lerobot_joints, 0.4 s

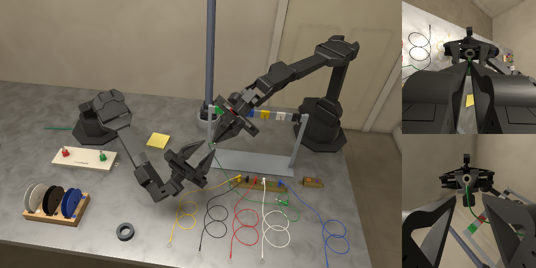R joints 39 51 66 128 102 123, 397 1 259, -41 67 62, 16 73 -67, 40. L joints 51 8 81 8 42 -133, 390 23 284, 39 -65 -66, -16 -75 64, 3. Camera 993 6 889, -72 -3 -70, -4 100 0
{"right_j1.pos": 38.6, "right_j2.pos": 51.1, "right_j3.pos": 66.4, "right_j4.pos": 127.8, "right_j5.pos": 101.5, "right_j6.pos": 123.0, "right_grip.pos": 60, "left_j1.pos": 51.5, "left_j2.pos": 8.4, "left_j3.pos": 81.2, "left_j4.pos": 8.3, "left_j5.pos": 41.9, "left_j6.pos": -132.6, "left_grip.pos": 5}

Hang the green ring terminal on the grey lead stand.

{"right_j1.pos": 38.6, "right_j2.pos": 51.1, "right_j3.pos": 66.4, "right_j4.pos": 127.8, "right_j5.pos": 101.5, "right_j6.pos": 123.0, "right_grip.pos": 27, "left_j1.pos": 51.0, "left_j2.pos": 9.3, "left_j3.pos": 81.2, "left_j4.pos": 8.6, "left_j5.pos": 40.8, "left_j6.pos": -132.9, "left_grip.pos": 0}
